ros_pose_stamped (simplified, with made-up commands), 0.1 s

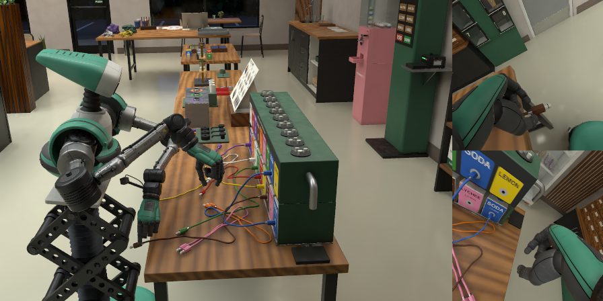R 471 -328 264, 1 0 -100, 98 -18 1, 13, tips 15 27 125, 15 67 125, 6 43 74, -10 40 66, -21 39 59. L 223 -234 17, -21 -4 -98, -4 100 -4, 13, tips 15 -27 124, 15 -67 125, 7 -43 74, -10 -41 66, -21 -39 60. Base. Camera 452 -1653 875, 5 93 -36, 100 -6 -2
right_pose: {position: {x: 0.4713, y: -0.3283, z: 0.2638}, orientation: {x: 0.767, y: 0.641, z: 0.003, w: 0.004}}
right_gripper: {position: 0.0128}
right_thumb: {thumb_x: 0.0151, thumb_y: 0.0271, thumb_z: 0.1246}
right_index: {index_x: 0.0153, index_y: 0.0665, index_z: 0.1253}
right_middle: {middle_x: 0.0063, middle_y: 0.0434, middle_z: 0.0738}
right_ring: {ring_x: -0.0097, ring_y: 0.0399, ring_z: 0.0657}
right_little: {little_x: -0.0211, little_y: 0.0393, little_z: 0.0594}
left_pose: {position: {x: 0.2226, y: -0.2335, z: 0.0171}, orientation: {x: 0.020, y: -0.994, z: 0.020, w: 0.108}}
left_gripper: {position: 0.0134}
left_thumb: {thumb_x: 0.0149, thumb_y: -0.0268, thumb_z: 0.1243}
left_index: {index_x: 0.0147, index_y: -0.0673, index_z: 0.1252}
left_middle: {middle_x: 0.0067, middle_y: -0.0430, middle_z: 0.0740}
left_ring: {ring_x: -0.0100, ring_y: -0.0405, ring_z: 0.0659}
left_little: {little_x: -0.0210, little_y: -0.0393, little_z: 0.0597}
base: {forward: 0.0000, left: 0.0000, turn_left: 0.000}

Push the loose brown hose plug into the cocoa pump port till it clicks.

right_pose: {position: {x: 0.4713, y: -0.3284, z: 0.2637}, orientation: {x: 0.767, y: 0.641, z: 0.003, w: 0.004}}
right_gripper: {position: 0.0129}
right_thumb: {thumb_x: 0.0150, thumb_y: 0.0273, thumb_z: 0.1246}
right_index: {index_x: 0.0149, index_y: 0.0664, index_z: 0.1258}
right_middle: {middle_x: 0.0063, middle_y: 0.0434, middle_z: 0.0740}
right_ring: {ring_x: -0.0098, ring_y: 0.0398, ring_z: 0.0657}
right_little: {little_x: -0.0209, little_y: 0.0393, little_z: 0.0594}
left_pose: {position: {x: 0.2187, y: -0.2330, z: 0.0038}, orientation: {x: 0.015, y: -0.994, z: 0.021, w: 0.102}}
left_thumb: {thumb_x: 0.0149, thumb_y: -0.0263, thumb_z: 0.1242}
left_index: {index_x: 0.0145, index_y: -0.0671, index_z: 0.1252}
left_middle: {middle_x: 0.0066, middle_y: -0.0431, middle_z: 0.0736}
left_ring: {ring_x: -0.0100, ring_y: -0.0405, ring_z: 0.0658}
left_little: {little_x: -0.0207, little_y: -0.0394, little_z: 0.0598}
base: {forward: 0.0000, left: -0.0001, turn_left: 0.000}
